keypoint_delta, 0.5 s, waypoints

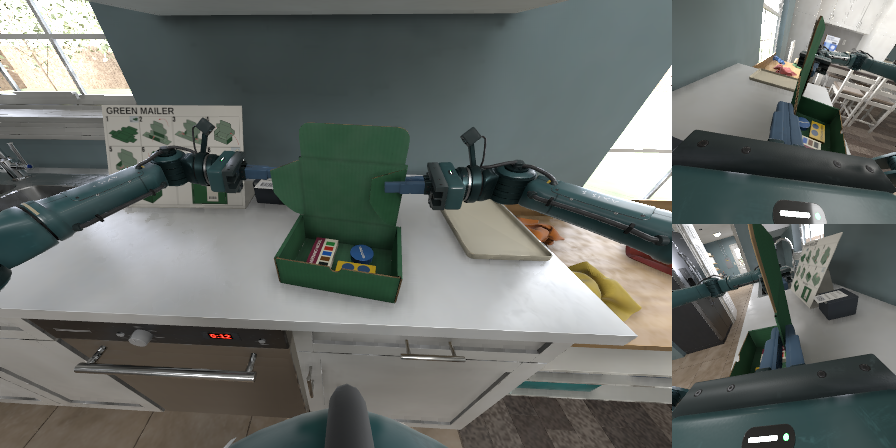R 110 210 408, -98 11 19, 19 0 98, 7. L -130 208 461, 99 10 10, 10 1 -100, 0. Base. Head 2 37. Camera 1302, 0 60 80, 100 0 0

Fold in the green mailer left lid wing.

R500500500501500509499500496 L542500485491501429503501438 B500500500 E500500
